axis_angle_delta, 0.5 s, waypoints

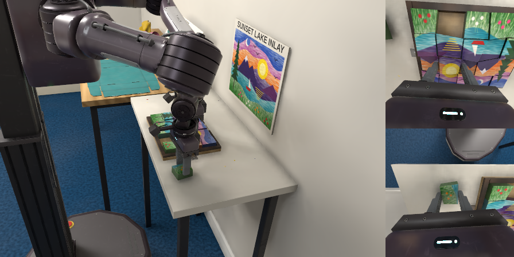R 335 -223 833, 0 0 -100, -8 100 0, 40. L 419 -56 842, 0 0 -100, 5 100 0, 58. Base. Camera 91 -945 1445, 30 79 -53, 94 -33 4

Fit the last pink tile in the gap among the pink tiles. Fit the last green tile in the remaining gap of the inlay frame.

right position: 0.0 0.0 2.6; gripper: 3.0
left position: 0.0 0.2 2.4; rotation: -0.43 -0.89 0.17 0.1
base: 0.0 0.0 0.0
